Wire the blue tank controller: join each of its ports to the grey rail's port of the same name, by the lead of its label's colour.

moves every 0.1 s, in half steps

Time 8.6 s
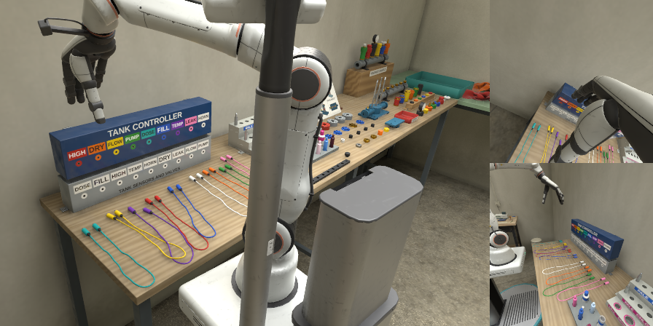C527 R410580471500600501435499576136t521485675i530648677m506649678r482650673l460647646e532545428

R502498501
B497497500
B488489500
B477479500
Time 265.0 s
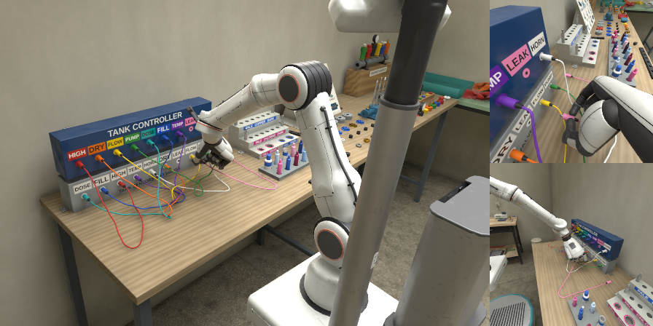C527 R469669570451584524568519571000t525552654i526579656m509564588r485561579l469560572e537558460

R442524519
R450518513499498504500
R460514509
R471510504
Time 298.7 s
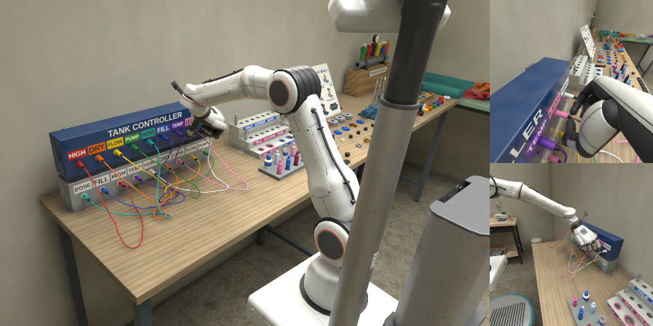C527 R465645587463586535569500573002t524550654i525585656m509562602r486558590l470555582e533561463

Rt500504500i500495500
Rt500504500i500495500
Rt500503500i500495500
Rt500503500i501495500
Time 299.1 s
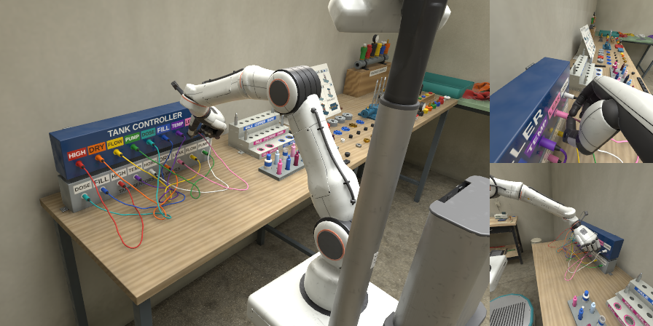C527 R465645587463586535569500573000t524555655i526579657m509561605r486557594l470555585e533561463

Rt500499500i500499500
Rt501509496i502490495m500500499r500500498l500501498
Rt503518490i504482489m500500496r500500496l501500496
Rt504525486i505476484m500500495r500500496l501501496
Rt503520488i504480487m500500495r500500496l501501496
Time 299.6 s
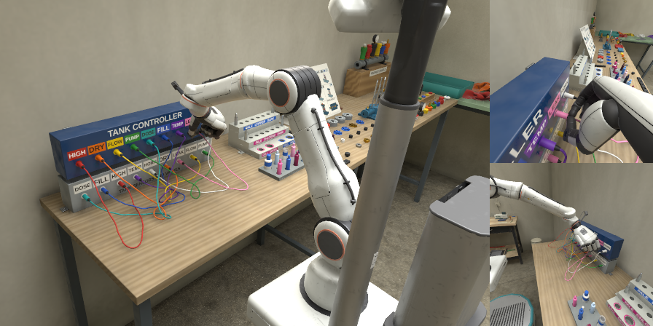C527 R465645587463586535569500573000t524556654i526576656m509561601r486557590l470556581e533561463

Rt503521488m500500496r500500496l501501496
Ri504480487m500500496r500500496
R497496503t503523486i504478485m500500496r500501496l500501497
R492494503t504524486i505477485m500500496r499501496l500501497
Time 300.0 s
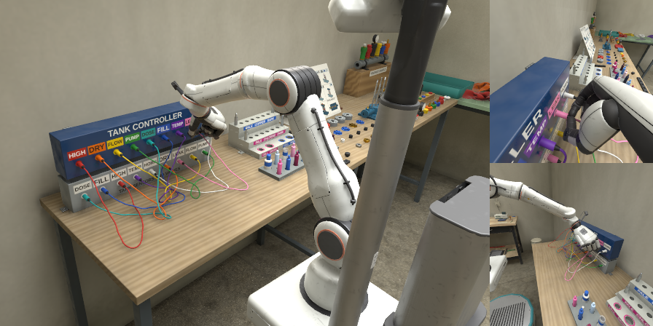C527 R465646587463586535569500573000t524557654i527576657m509562596r486557585l470557577e533561463

R488492504i505477485m500500496r499501496l500501497
R483492506m500501496l500501497
R485494507r500502498
R481494510m500502498r500502498l500501498
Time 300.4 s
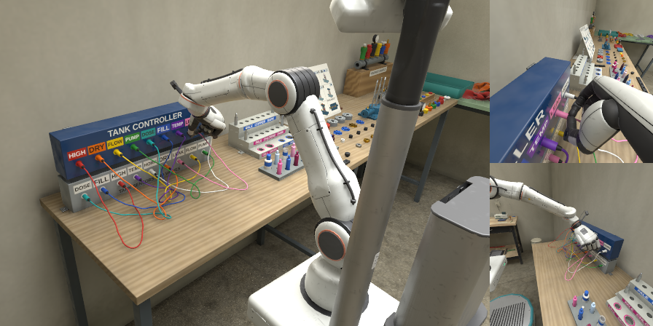C527 R464645587463586535569500572000t524557654i526577657m509562591r486558581l469559573e532562464

hold
Rm500501499r499502499
hold
hold
R489494502t504520489i505480488m500500499r500501499
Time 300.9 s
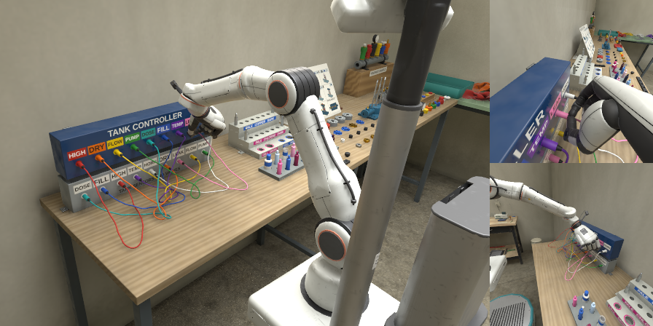C527 R464645587463586535569500572000t524557654i526577657m509564589r485561580l469559572e532562464

R495494496t503516492i503484491m500501498r500501498l500501499
R500494494t502511494i502487493m500501498r500502498
R501496492t501507496i501491495
R500496494t500505497i500493496
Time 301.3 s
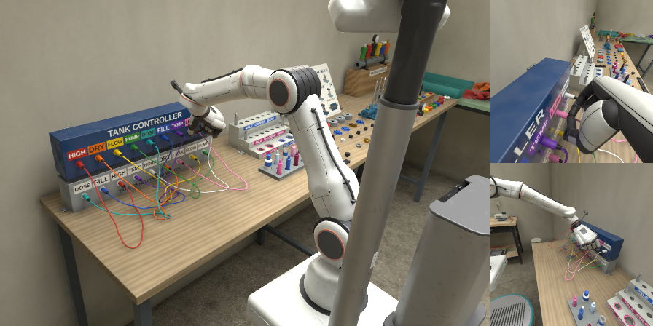C527 R464645586462586535569500573000t524557654i526577657m509565587r486562578l468560571e533561463

Rt501504498i501494497m500499501r500499500
Rt501503499i501495498m500499503r500499502l501499502
Rt501502499m500499504r500498503l501498503
Rt500502499i501496498l501499502
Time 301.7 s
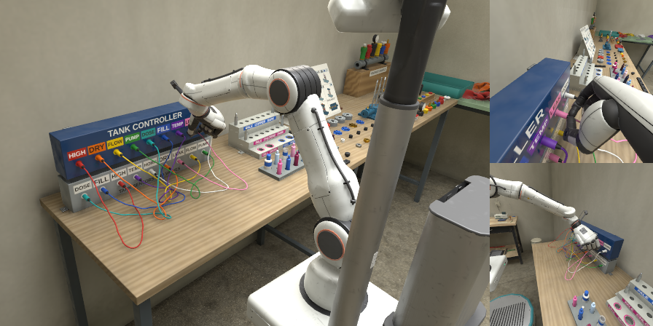C527 R464644586462586535569500573000t525557655i526578658m509564590r486561580l469559573e533561462

Rt500499499i500499498m500501504r500499502l501500503
Rt500495500i500504499m500501506r500500506l501499505
Rt500491501i499507499m500499507r500497511l501497509
Rt500492500i499507499m500498511
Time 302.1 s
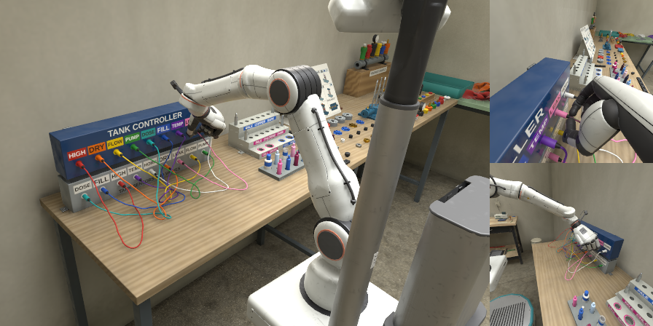C527 R464645586462586535569500573000t525552655i526582657m509564597r486559587l469557579e533561462

Rm500497507r500498505l501499505
Rm500499505r500500503
R503498499m500500502
Rr500500501l500500501
hold
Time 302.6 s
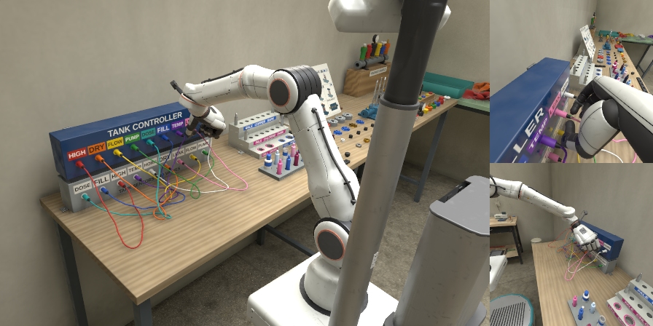C527 R464645586463586535569500573006t524547654i525586656m509561605r486557594l470556584e533561462

R503496497
R509486493
R516476485
R530472473
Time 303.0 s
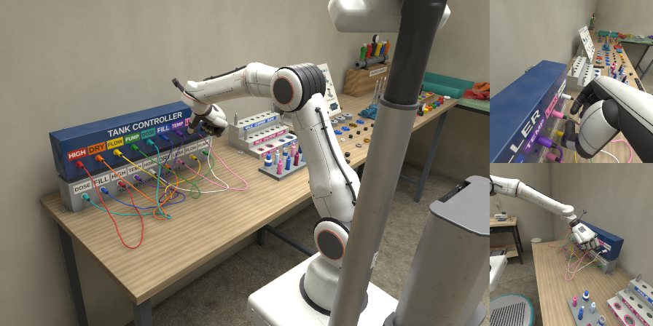C527 R466641584462586536569500573006t524547654i525586656m509561605r486557594l470556585e535559460

R538474461
R541474447
R537474431500498500500
R519472415498494499500
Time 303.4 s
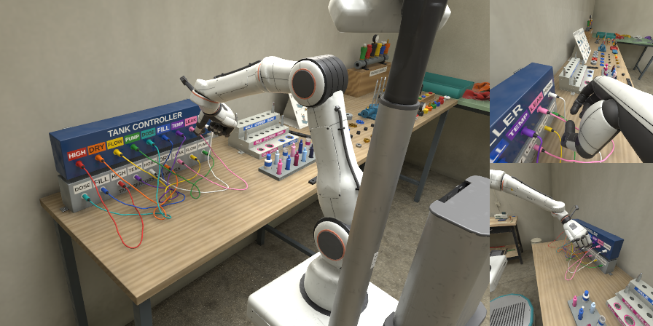C527 R474636571462585536568500574006t524547654i525586656m509561605r486557594l470556585e544552450

R502470404498492499500
R487468403498492499500
R482468401498490499500
R481470403498490499500
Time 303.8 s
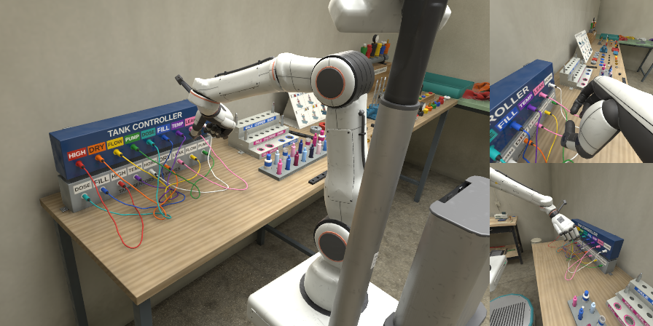C527 R471629550460585533563499578006t524547654i525586656m509561605r486557594l470556585e553547437

R481470403498490499500
R478468404498490499500
R480468405496490499500
R480470405496490499500
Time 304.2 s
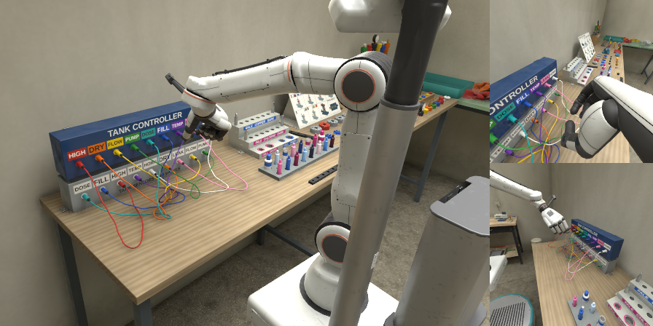C527 R467623529458586531558499582006t524547654i525586656m509561605r486557594l470556585e562545428

R479470402497490501500
R481470408497490501500
R483472415498490499500
R484476423496488499500
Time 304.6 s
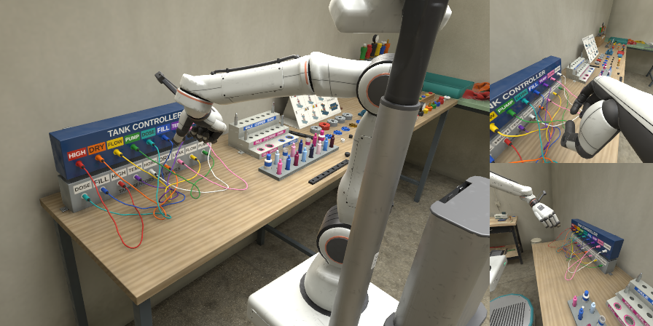C527 R463617509456585528552499585006t524547654i525586656m509561605r486557594l470556585e570545423

R484480434496490500500
R489482449497492501500
R491486462498494499500
R495492479
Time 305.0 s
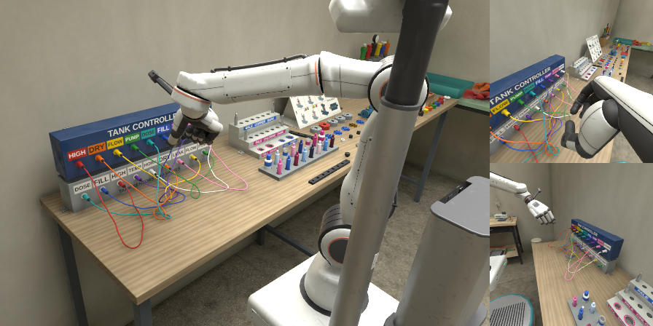C527 R461613499455586526548499588006t524547654i525586656m509561605r486557594l470556585e574545422

R498496493497498501500
hold
hold
hold
hold
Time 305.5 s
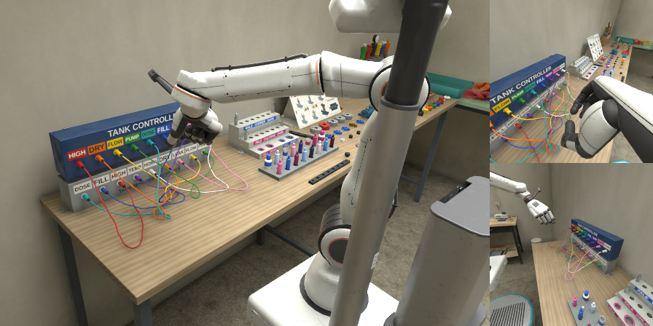C527 R460613498455586524548500588006t524547654i525586656m509561605r486557594l470556585e575545422

Rt500494500i499506500
Rt499488500i498511500
R502500501t498484504i498515504
Rt495484513i497516514
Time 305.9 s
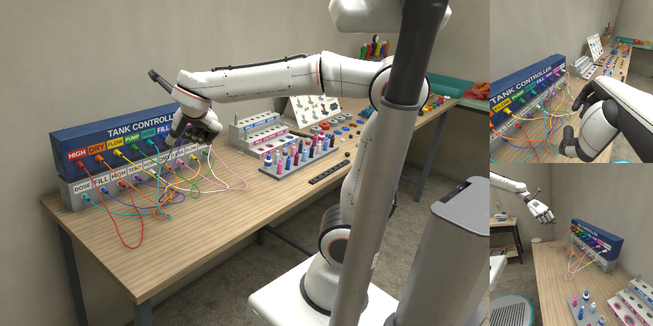C527 R460613499455586524548500588027t523533657i523600660m509562605r486557594l470556585e575545422

Rt498486518i498516520
Rt502484516i499514514
Rt502484509i500515507
Rt500484503i500516501
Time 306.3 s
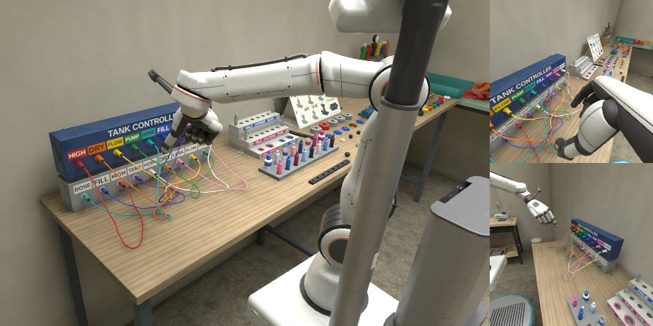C527 R460614499455586524548500588059t523512676i521623678m509562605r486557594l470556585e575545422

Rt501483500i500517500
Rt502481500i500517500
Rt499481499i500516499
Rt498487499i501510498
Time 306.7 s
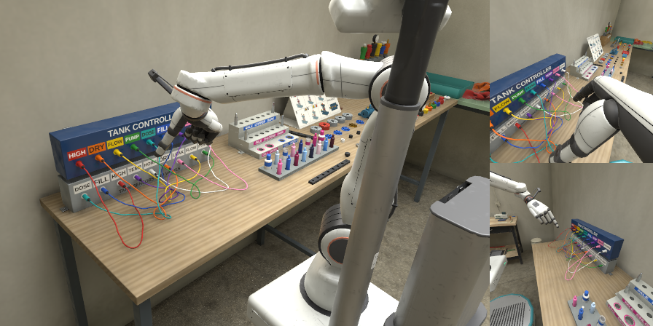C527 R460614499455586524548500588095t523487676i521645677m509562605r486557594l470556585e575545422

hold
Ri500503499
hold
hold
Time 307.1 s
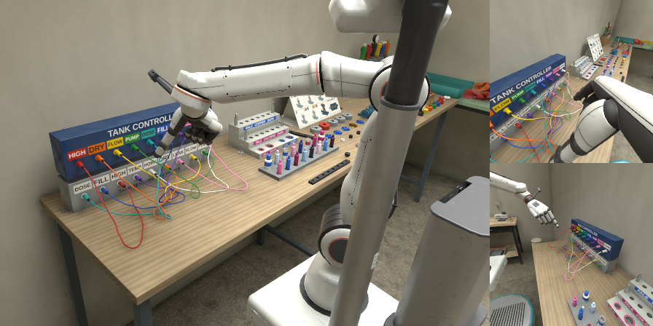C527 R460614499455586524548500588099t522484675i521647677m509562605r486557594l470556585e575545422

hold
hold
hold
hold
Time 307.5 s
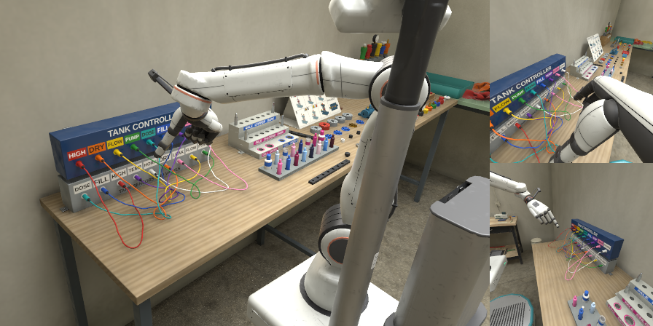C527 R460614499455586524548500588099t522484675i521647677m509562605r486557594l470556585e575545422

hold
hold
hold
hold
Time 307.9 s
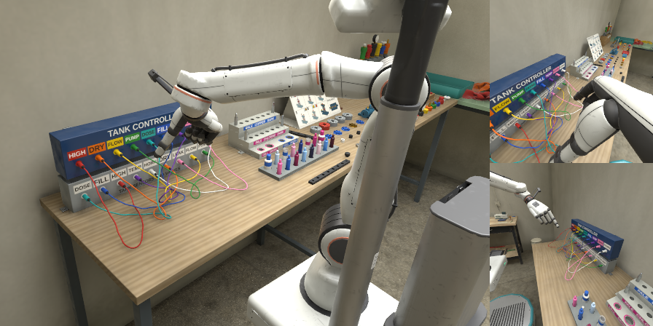C527 R460614499455586524548500588099t522484675i521647677m509562605r486557594l470556585e575545422

done
